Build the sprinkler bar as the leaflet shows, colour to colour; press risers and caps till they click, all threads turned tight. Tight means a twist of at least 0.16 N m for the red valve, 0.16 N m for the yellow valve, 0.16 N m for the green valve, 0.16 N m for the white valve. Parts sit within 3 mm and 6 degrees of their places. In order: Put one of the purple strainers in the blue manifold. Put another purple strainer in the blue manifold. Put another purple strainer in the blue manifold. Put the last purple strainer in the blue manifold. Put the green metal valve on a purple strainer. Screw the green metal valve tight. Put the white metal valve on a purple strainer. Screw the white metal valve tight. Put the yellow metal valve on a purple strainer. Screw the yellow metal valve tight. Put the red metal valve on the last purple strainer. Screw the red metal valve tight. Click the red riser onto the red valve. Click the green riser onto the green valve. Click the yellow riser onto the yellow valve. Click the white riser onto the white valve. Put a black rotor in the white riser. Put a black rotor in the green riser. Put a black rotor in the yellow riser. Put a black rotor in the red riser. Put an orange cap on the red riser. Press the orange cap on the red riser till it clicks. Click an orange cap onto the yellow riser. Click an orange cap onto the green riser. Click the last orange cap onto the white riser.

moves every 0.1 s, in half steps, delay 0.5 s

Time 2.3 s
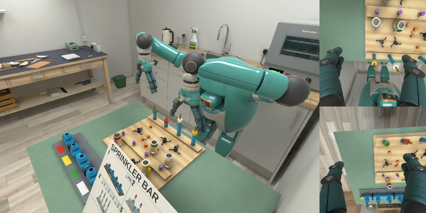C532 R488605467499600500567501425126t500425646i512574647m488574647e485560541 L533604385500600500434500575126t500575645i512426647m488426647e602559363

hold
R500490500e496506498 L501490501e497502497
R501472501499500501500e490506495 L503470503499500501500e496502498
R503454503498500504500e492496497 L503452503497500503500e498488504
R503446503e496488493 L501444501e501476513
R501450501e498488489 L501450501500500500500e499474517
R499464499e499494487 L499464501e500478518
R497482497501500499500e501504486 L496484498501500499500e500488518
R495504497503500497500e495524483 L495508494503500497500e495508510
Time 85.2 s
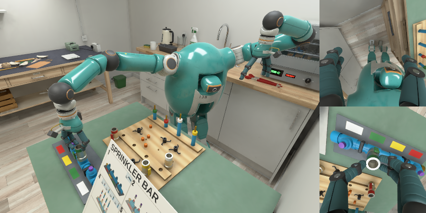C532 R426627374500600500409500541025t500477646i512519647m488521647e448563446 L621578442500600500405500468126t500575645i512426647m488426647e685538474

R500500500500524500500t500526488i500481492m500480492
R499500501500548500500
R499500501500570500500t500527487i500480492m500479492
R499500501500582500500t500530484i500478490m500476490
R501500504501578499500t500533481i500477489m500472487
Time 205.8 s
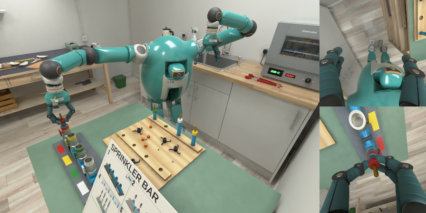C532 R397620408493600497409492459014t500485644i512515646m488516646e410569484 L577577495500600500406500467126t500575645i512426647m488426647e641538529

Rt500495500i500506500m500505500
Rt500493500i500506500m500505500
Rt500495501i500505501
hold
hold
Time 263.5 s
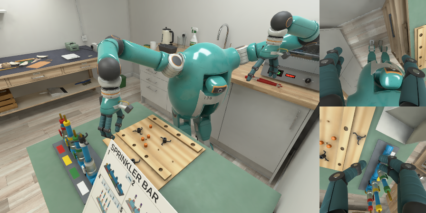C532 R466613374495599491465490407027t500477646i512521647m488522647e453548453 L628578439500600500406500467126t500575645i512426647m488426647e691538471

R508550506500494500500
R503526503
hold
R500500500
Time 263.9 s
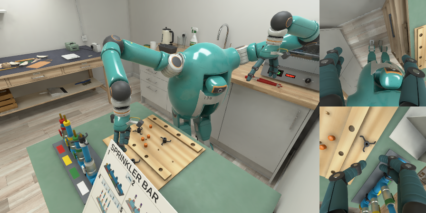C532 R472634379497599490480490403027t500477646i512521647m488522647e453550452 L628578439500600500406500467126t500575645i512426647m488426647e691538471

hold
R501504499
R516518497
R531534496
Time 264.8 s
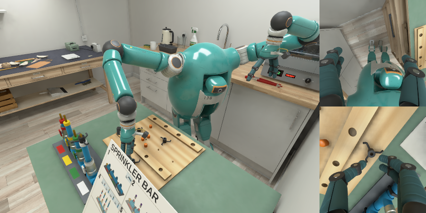C532 R477647379498599490484490402027t500477646i512521647m488522647e453555447 L628578439500600500406500467126t500575645i512426647m488426647e691538471

Rt500501500i500499500m500499500
Rt500504498i500496499m500497499
Rt500508497i500494498m500494498
Rt500509497i500493498m500493498
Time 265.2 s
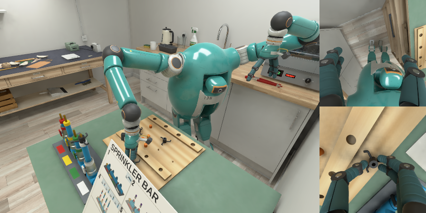C532 R478653379497599490484490402018t500482646i512517647m488518647e453558445 L628578439500600500406500467126t500575645i512426647m488426647e691538471

hold
Ri500494498
Rm500494498
R500496500
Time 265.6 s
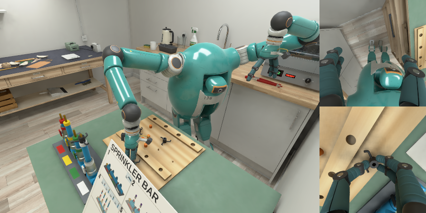C532 R478653379497599490484490402012t500486645i512514646m488515646e453558445 L628578439500600500406500467126t500575645i512426647m488426647e691538471

R497474500
R494448500500504500500
R484424500500510500500
R476410500500516500500
R465406499500524500500e498472534
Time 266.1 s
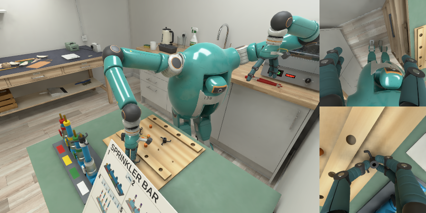C532 R478653379497599490484490402010t500486645i512513646m488514646e453558445 L628578439500600500406500467126t500575645i512426647m488426647e691538471

R456410499501528499500e497480532
R449416500500532497500e498484528
R445422501500534500500
R443426499500536500500
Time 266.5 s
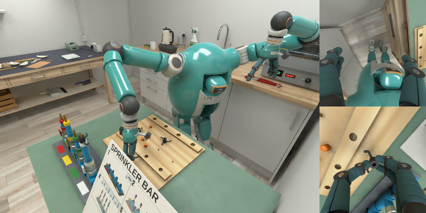C532 R475640379497599490479490403010t500486645i512513646m488514646e453551451 L628578439500600500406500467126t500575645i512426647m488426647e691538471

R445434498500534500500
R445444498501534501500
R443448499501536501500
R443454499500536500500
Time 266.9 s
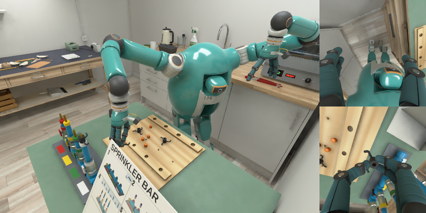C532 R465620379495600491458490410010t500486645i512513646m488514646e453547457 L628578439500600501406500467126t500575645i512426647m488426647e691538471

R443460499500536500500
R443468499500534500500
R445474498500534500500
R448484498501532501500
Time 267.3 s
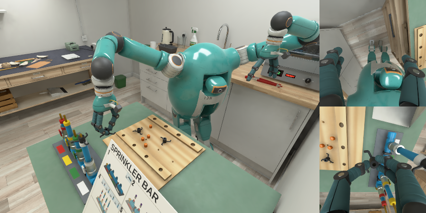C532 R453606379493600493435490425010t500486645i512513646m488514646e453546458 L628578439500600500406500467126t500575645i512426647m488426647e691538471

R453492499501530501500
R465502499500522503500
R475506498499516501500
R487504501
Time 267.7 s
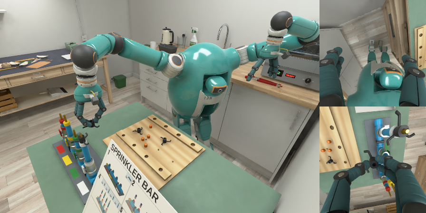C532 R442598379492600495419491442010t500486645i512513646m488514646e453547456 L628578439500600500406500467126t500575645i512426647m488426647e691538471

hold
R500500500
hold
R500502497
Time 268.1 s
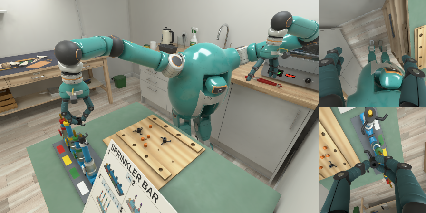C532 R431596378491600497408490461010t500486645i512513646m488514646e454549452 L628578439500600500406500467126t500575645i512426647m488426647e691538471

R492504488
R486508481500500503500
R487512482
R492514488
R496510496
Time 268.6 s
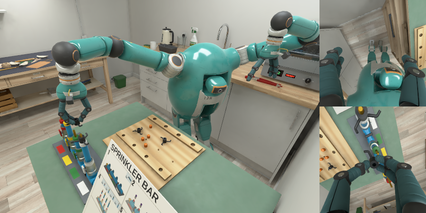C532 R430597378490599497407490464010t500486645i512513646m488514646e454549452 L628578439500600500406500467126t500575645i512426647m488426647e691538471

R499508499
R499508501
R499510501
R499510501
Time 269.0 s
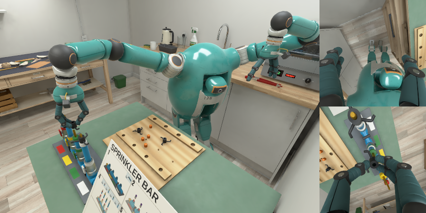C532 R427599375489599497407489464010t500486645i512513646m488514646e454552448 L628578439500600500406500467126t500575645i512426647m488426647e691538471

R500512500
hold
hold
hold
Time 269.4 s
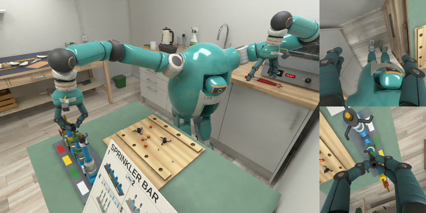C532 R427601374489599497407489464010t500486645i512513646m488514646e454552448 L628578439500600500406500467126t500575645i512426647m488426647e691538471

R500512500
R500524500
R500526500
R500524500
